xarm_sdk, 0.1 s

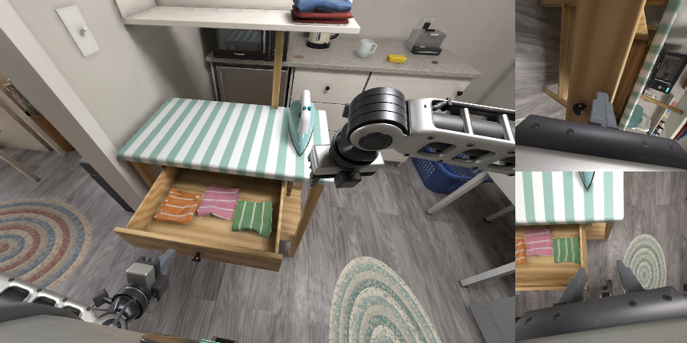R 408 -102 1018, 30 0 -95, 18 -98 5, 54. L 257 276 807, 85 -1 -52, 52 -1 85, 0. Base. Head 9 49. Camera 117 12 1355, 65 10 -75, 15 -99 0
right.set_servo_cartesian([407.5, -102.2, 1017.6, 176.8, -17.4, 11.4])
right.set_gripper_position(420)
left.set_servo_cartesian([256.9, 276.5, 807.3, 121.3, 0.0, 89.3])
left.set_gripper_position(0)
base.move(0.0, 0.0, 0.0)
head.move(8.6, 48.7)

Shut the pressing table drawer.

left.set_servo_cartesian([260.8, 272.7, 782.4, 121.5, -0.1, 89.3])
left.set_gripper_position(3)
